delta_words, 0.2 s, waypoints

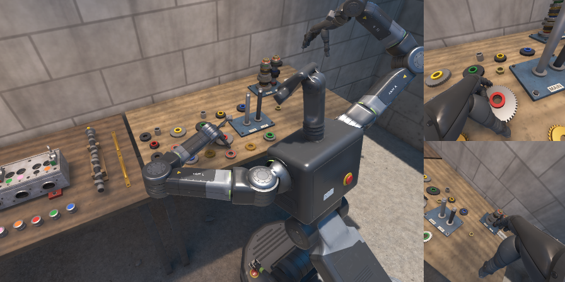R 415 460 1057, 0 100 0, -58 0 82, 96, tips 15 -12 123, 21 106 124, 4 106 125, -13 107 122, -28 104 102. L 12 832 928, 45 86 22, 43 0 -90, 73, tips 16 13 123, 16 -105 124, 6 -43 74, -10 -40 66, -21 -39 60. Base. Camera 842, -3 67 74, 100 5 0

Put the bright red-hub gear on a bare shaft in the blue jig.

R right 0 tipaway 0 L right 1 up 2 near 1 tipaway 0 close 2t499499500i499500500m500500501r500500500l499500500 B500500500
